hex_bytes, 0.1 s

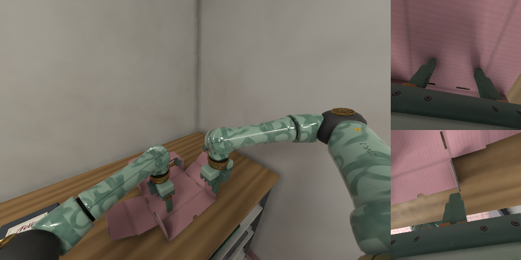R 74 411 336, 0 100 -1, 80 0 60, 0. L -121 469 333, 0 100 0, 62 0 -79, 75. Base. Camera 484, 0 44 90, 100 0 0

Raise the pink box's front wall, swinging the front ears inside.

7DA81980D8008007C7FFF8038028137ED806803511800800800
